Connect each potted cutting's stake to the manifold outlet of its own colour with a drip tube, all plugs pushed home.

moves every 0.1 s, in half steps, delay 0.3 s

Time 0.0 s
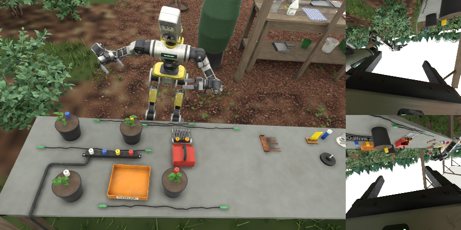C550 R430751557568526431570505571110e408787643 L545756540402514511485465408110e618800581

hold
R500494500 L500494500
R500480500e500482500 L500480500e500482498
R500464500e500464500 L500464500e500464500
R500456500e500456500 L500458500e500456500
R500460500e500458500 L500460500e500458500
R500468500e504466502 L500468500e499464504
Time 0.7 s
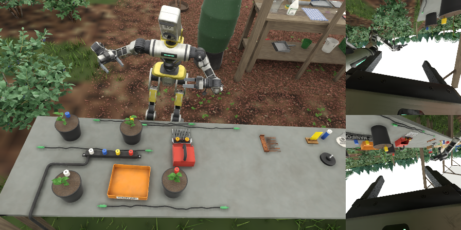C550 R430747557568526431570505571110e408786643 L545752540402514511485465407110e618798580

R500484500e504482502 L500484500e499480506
hold
hold
L500498500
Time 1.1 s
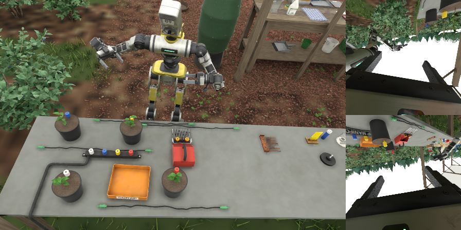C550 R430739557568526431570505571110e408777643 L545744540402514511485465408110e618789580

hold
hold
L500498500
L496492501502502502500
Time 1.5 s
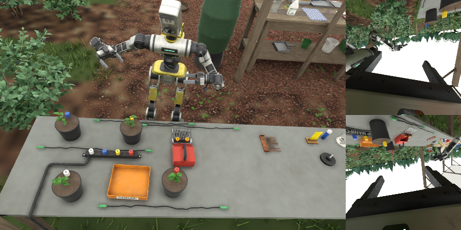C550 R430739557568526431570505571110e409776643 L545744540402514511485465408110e618789581

L492482503503502506500e501496494
L487472506507504511500e505492495
L483462508510506515500e505490491
L479454507514508520500e506488487
L479446509517508522500e506486483
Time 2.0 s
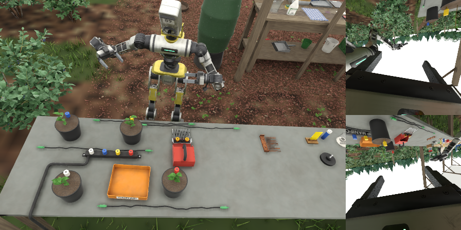C550 R430739557568526431570505571110e408776643 L544742541401512512485466407110e618788580

L479438509521510523500e509482481
L479432509527510526500e509478479
L479428503533510526500e509478479
L480426495539510525500e509474477
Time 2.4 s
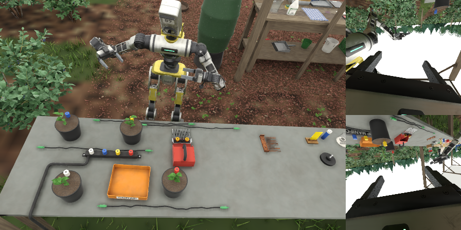C550 R430739557568526431570505571110e408776643 L541734542402499517484472405110e620785577

L482426486547510526500e511470479
L483432476553508525500e512470481
L485440462560506522500e512468481
L483450447566504519500e514464482
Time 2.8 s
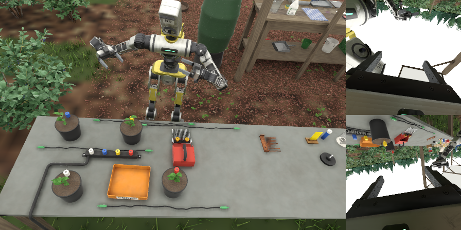C550 R430739557568526431570505571110e408776643 L535717543406473522479494402110e622780572

L483466431573502515500e514462482
L483484417579498510500e516460484
L484506403584492507500e516458486
L487528395586486503500e518456488
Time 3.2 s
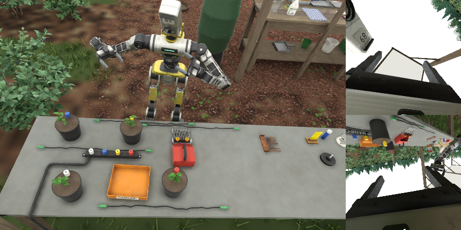C550 R430739557568526431570505571110e409776643 L531703535414450509472533410110e625772567

L496548391587482501500
L508564390589478499500
L522576396591476498500e515446492
L534580408589472495500
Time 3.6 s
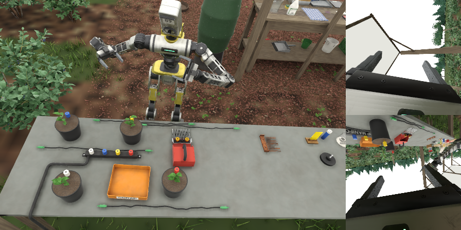C550 R430739557568526431570505571110e408776643 L528703518417449477471574439110e628763564

L544578427585470495500
L554570444579470498500
L559564465575470498500e510452499
L561556484571470497500e510450501
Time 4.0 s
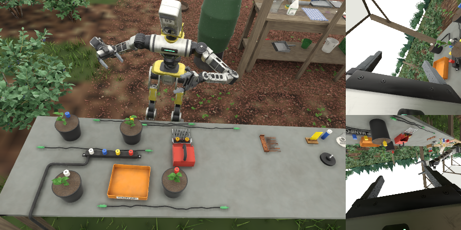C550 R430739557568526431570505571110e408776643 L532720492426485435478597504110e631752562

L560548502567472499500e509450505
L558544516563476498500e509456507
L555538529561478498500e509464507
Re500502500 L549530541557480497500e507466509
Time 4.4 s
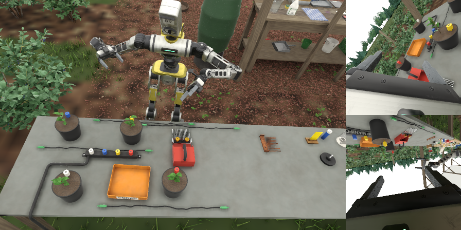C550 R430739557568526431570505571110e408776643 L544734483443529423473581551110e634741562

L544522548553482497500e505466509
L540516552549484498500e507472511
L535510553543488497500e508476513
L531504552539490497500e508480513
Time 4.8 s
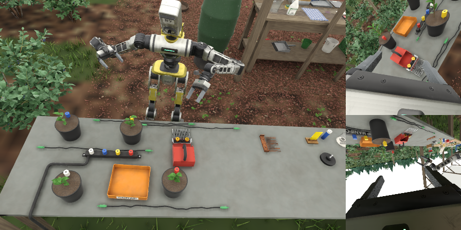C550 R430739557568526431570505571110e409776643 L556742489456563436462552577110e636732564

L526500550534492498500e505478511
L522498545529494498500
L517498539522496499500
L512498532518498498500
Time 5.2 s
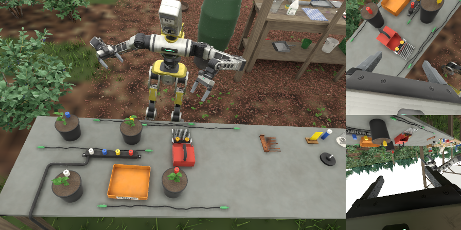C550 R430739557568526431570505571110e409776643 L565745501463582456454525585110e638727567

L509496523514498498500e501490504
L506498513508498499500
L503498504504500501500
hold
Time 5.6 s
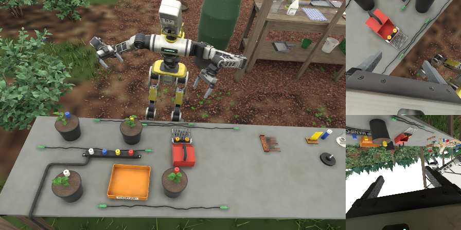C550 R430739557568526431570505571110e409776643 L569744510465589471451509587110e639725569

hold
hold
hold
R502498498498500498500
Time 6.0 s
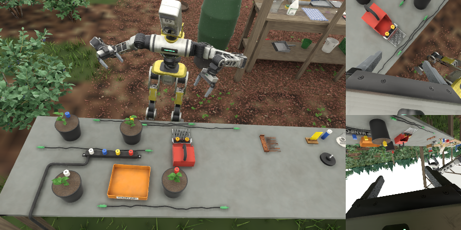C550 R430739557568526431570505571110e409776643 L570744512465590475451505587110e639723569

R505492495497498496500
R509482491493494491500
R512474485488492484500
R512466481484492480500e498504486
R513458477483492476500e496502483
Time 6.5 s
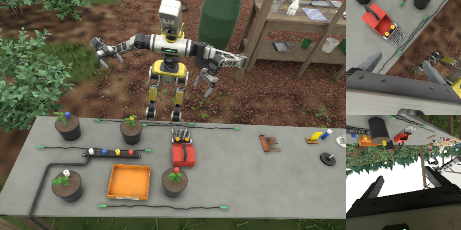C550 R431739557568524431570504571110e409776643 L570744512465590474451506587110e639723569

R512450473480492469500e497504475 L500500502
R508444469479492463500e498506471
R502438466479492459500e496506465
R495436461480494455500e497504461
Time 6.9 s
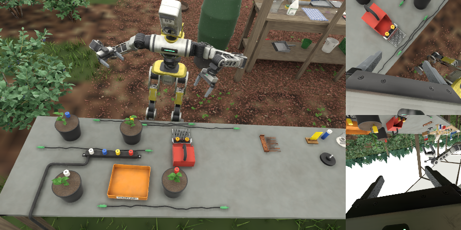C550 R434731553575506435565502576110e408777639 L570744512465590474451506587110e639724569

R486436454484496452500e497502459
R477442445488500450500e497500457
R468450433493504447500e498500455
R460462422501506446500e496498455
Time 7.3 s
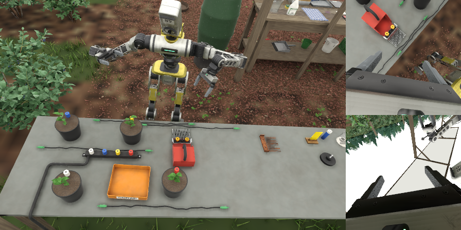C550 R434718545576472441560495580110e407778632 L570744512465590474451506587110e639724569

R455476411509508447500e496494453
R455494399517512448500e498492453
R458516388527514451500e498488453
R465540381536514456500e496484455
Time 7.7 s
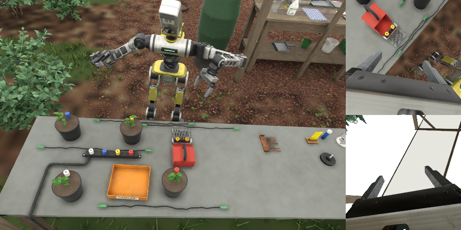C550 R428706530557442442556475579110e406778622 L570744512465590474451506587110e639724569

R471562379543514463500e495482457
R481582383549514468500e495478457
R490600390554514475500
R499616401561512484500
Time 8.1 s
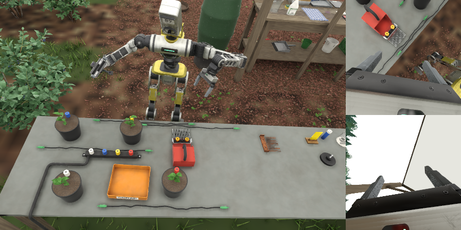C550 R419709506529439426547442566110e405775611 L570744512465590474451506587110e639723569

R505626418562510488500e494470467
R506632438564508492500e498474467
R510634455563506496500e498474469
R510630473563504500500e495468473
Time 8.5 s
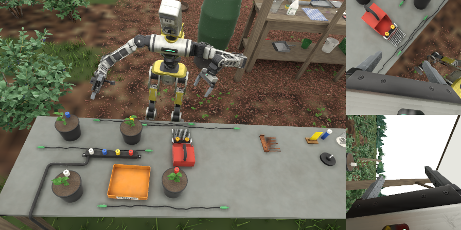C550 R416731481511470405538414532110e404769602 L570744512465590474451506587110e639724569

R507622491560502504500
R505612507556500505500
R502602518552500505500e498476482
R499588524548498504500e496472485
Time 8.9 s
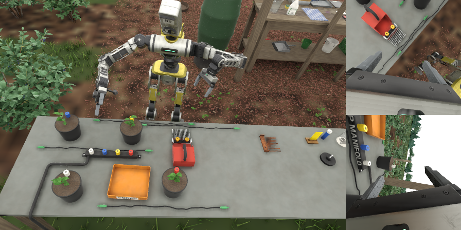C550 R418760471505516401536408487110e404763595 L570744512465590474451506587110e639724569

R496574530544498504500e498476488
R496562532538498503500e499482490
R496550530532498504500e499482492
R494538528526498503500e499486492
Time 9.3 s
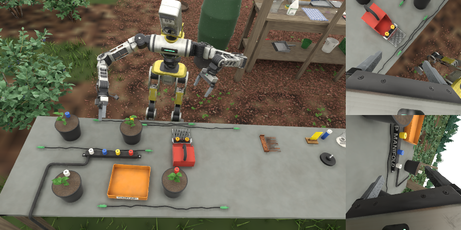C550 R419783474505554416540422452110e403758591 L570744512465590474451506587110e639724569

R495526522520498501500e499488496
R496518516514498502500e501494496
R499510510508500501500e500496498
hold
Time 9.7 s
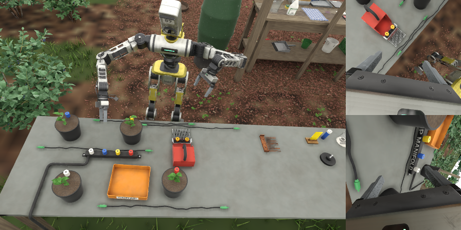C550 R418794480504573432542437435110e403754589 L570744512465590474451506587110e639723569

R500500500
hold
hold
B500500498
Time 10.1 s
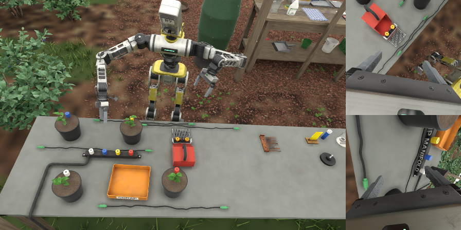C550 R417797483504578437543442431110e403753589 L570744512465590474451506587110e639723569

B501500491
B501500482
B502500472
R498500502 L498500500 B502500463
B503500454
R498500502 L498500500 B504500447
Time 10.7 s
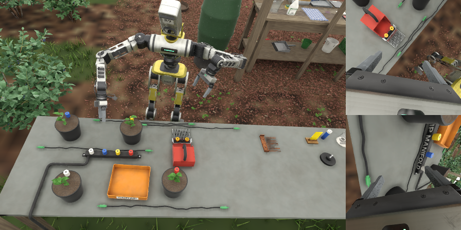C550 R413797485502578437541442430110e402753592 L566744510464590475453506588110e637723566

L498500500 B504500440
B504500434
R500500502 L498500500 B505499430
B505499426
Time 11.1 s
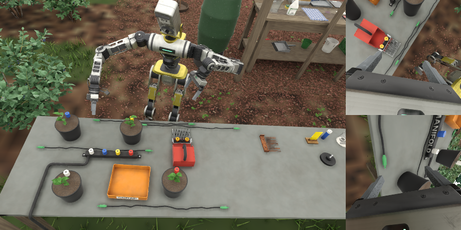C550 R397797498495577437533442426110e398753607 L552744505462590480464506593110e627723549

R498502500 B505500423
B505500421
B505500421
B505499422
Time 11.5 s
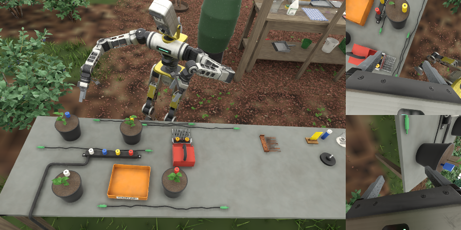C550 R369797530480578440514442420110e396753633 L521744499458590489487505599110e607723527

B505499424
B505500427
B505500432
B504500437
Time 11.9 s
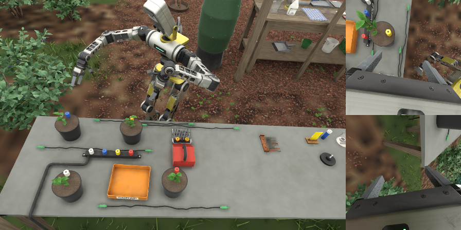C550 R349797568466577446494442419110e400753662 L490744502457590500511505599110e579723507

B504500443
L502498500 B503500451
R500500498 B503500459
R501500496 B502500467
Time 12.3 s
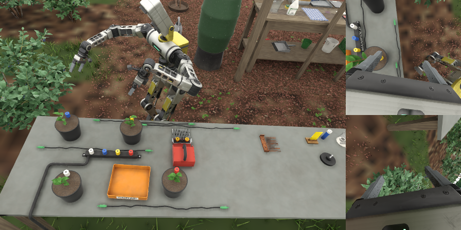C550 R340797604456577455477442422110e409753685 L463744509458590509532505595110e552723496

B501500476
B501500486
R500498498 L502500498 B501500496
B506500506
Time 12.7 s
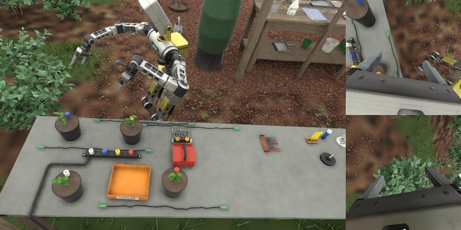C550 R338797625451577461468442425110e418753698 L449744517459590514543506590110e534723492

R500500498 B515500518
B525500529
R499504496 L499504496 B534501540
B543502549
